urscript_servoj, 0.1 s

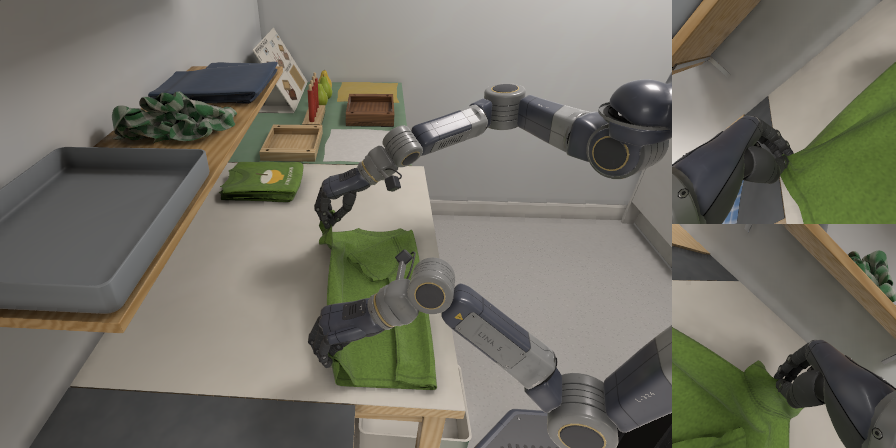R joints 53 86 -95 85 58 -41 38, 645 -246 922, 23 3 -97, 96 15 23, 0, tips 16 46 122, 23 54 125, 5 53 124, -12 49 121, -27 50 109. L joints -15 32 -5 88 -13 -73 18, 611 73 869, 22 0 -98, -98 0 -22, 0, tips 11 -49 121, 22 -54 125, 4 -60 126, -12 -51 122, -27 -54 109. Torso joints 521. Base. Camera 545 588 1505, 9 -81 -57, -100 -9 -2
servoj([0.9191, 1.5086, -1.6536, 1.4791, 1.0162, -0.7100, 0.6592]) # right
rq_move(255) # right
set_thumb([0.016, 0.046, 0.122]) # right
set_index([0.023, 0.054, 0.125]) # right
set_middle([0.005, 0.053, 0.124]) # right
set_ring([-0.012, 0.049, 0.121]) # right
set_little([-0.027, 0.050, 0.109]) # right
servoj([-0.2532, 0.5659, -0.0862, 1.5417, -0.2252, -1.2804, 0.3225]) # left
rq_move(255) # left
set_thumb([0.011, -0.049, 0.121]) # left
set_index([0.022, -0.054, 0.125]) # left
set_middle([0.004, -0.060, 0.126]) # left
set_ring([-0.012, -0.051, 0.122]) # left
set_little([-0.027, -0.054, 0.109]) # left
set_torso([0.521])
set_base([0.000, 0.000, 0.0000])

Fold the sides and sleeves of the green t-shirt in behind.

servoj([0.9532, 1.4915, -1.6470, 1.5741, 0.8706, -0.7675, 0.8217]) # right
set_thumb([0.020, 0.076, 0.104]) # right
set_index([0.019, 0.033, 0.115]) # right
set_middle([0.005, 0.043, 0.119]) # right
servoj([-0.2567, 0.5320, -0.0925, 1.5778, -0.2431, -1.2628, 0.3310]) # left
set_thumb([0.020, -0.076, 0.104]) # left
set_index([0.020, -0.038, 0.116]) # left
set_middle([0.005, -0.045, 0.120]) # left
set_ring([-0.012, -0.052, 0.122]) # left
set_torso([0.523])
